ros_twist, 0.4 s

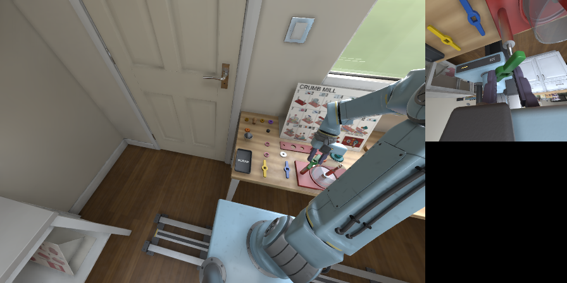R 385 -126 155, -44 7 -90, -15 -99 0, 27. Base. Camera 12 201 661, 58 14 -80, 23 -97 0

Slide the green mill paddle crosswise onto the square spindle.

twist: {linear: {x: 0.029, y: -0.177, z: 0.034}, angular: {x: 0.00, y: 0.00, z: -1.09}}
gripper: {position: 0.000}
cmd_vel: {linear: {x: 0.000, y: 0.000}, angular: {z: 0.000}}
